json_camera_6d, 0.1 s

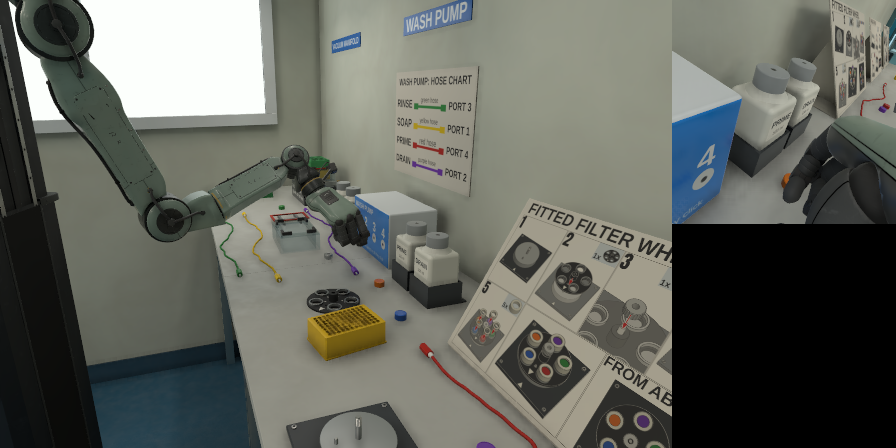R 46 54 1158, 29 88 38, 57 16 -81, 11, tips 22 35 129, 24 78 131, 8 53 90, -13 48 80. Base. Camera 458, -1 -96 -29
{"arm": {"position": [0.046, 0.054, 1.158], "rotation": [0.770, -0.451, 0.452, 0.567, 0.158, -0.808], "gripper": 0.011, "thumb": [0.022, 0.035, 0.129], "index": [0.024, 0.078, 0.131], "middle": [0.008, 0.053, 0.090], "ring": [-0.013, 0.048, 0.080]}, "base": [0.000, 0.000, 0.000]}

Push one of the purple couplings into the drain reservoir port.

{"arm": {"position": [0.049, 0.056, 1.153], "rotation": [0.621, -0.426, 0.658, 0.747, 0.068, -0.662], "gripper": 0.011, "thumb": [0.022, 0.035, 0.129], "index": [0.023, 0.078, 0.131], "middle": [0.008, 0.053, 0.090], "ring": [-0.013, 0.048, 0.080]}, "base": [0.000, 0.000, 0.000]}
